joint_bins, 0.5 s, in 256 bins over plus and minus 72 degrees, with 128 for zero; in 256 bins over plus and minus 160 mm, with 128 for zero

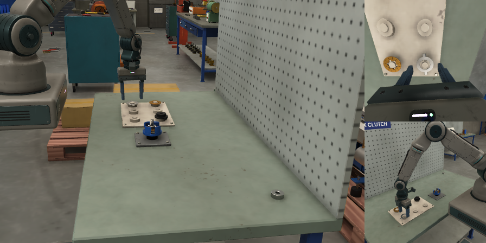R joints -47 49 -1 103 2 27 -50, 413 368 52, 0 0 -100, -100 -7 -1, 64. Torso joints 561. Base. Camera 316 -1242 498, 18 93 -33, 98 -18 2

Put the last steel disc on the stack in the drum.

128 131 128 127 128 126 128 149 128 128 128 128
